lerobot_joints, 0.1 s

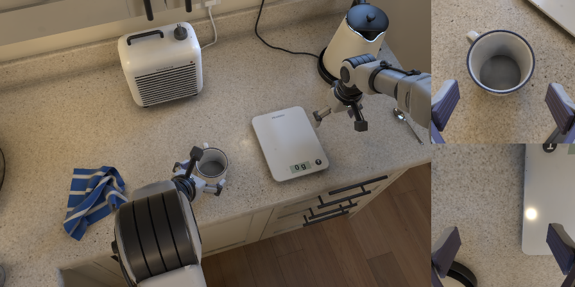R joints 120 0 68 0 -52 0, 679 -248 89, 0 0 -100, 0 100 0, 96. L joints 129 1 109 110 -33 -152, 625 143 91, 47 -51 -72, -73 -69 1, 96. Torso joints 716. Camera 262 216 992, 43 -12 -89, -28 -96 0
{"right_j1.pos": 120.1, "right_j2.pos": 0.0, "right_j3.pos": 68.3, "right_j4.pos": 0.0, "right_j5.pos": -51.6, "right_j6.pos": 0.0, "right_grip.pos": 100, "left_j1.pos": 129.4, "left_j2.pos": 0.9, "left_j3.pos": 109.1, "left_j4.pos": 110.5, "left_j5.pos": -32.8, "left_j6.pos": -152.3, "left_grip.pos": 100, "t1.pos": 716.3}

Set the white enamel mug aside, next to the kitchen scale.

{"right_j1.pos": 120.0, "right_j2.pos": 0.0, "right_j3.pos": 68.3, "right_j4.pos": 0.0, "right_j5.pos": -51.6, "right_j6.pos": 0.0, "right_grip.pos": 100, "left_j1.pos": 126.5, "left_j2.pos": -0.9, "left_j3.pos": 106.1, "left_j4.pos": 111.9, "left_j5.pos": -33.3, "left_j6.pos": -151.8, "left_grip.pos": 100, "t1.pos": 716.3}
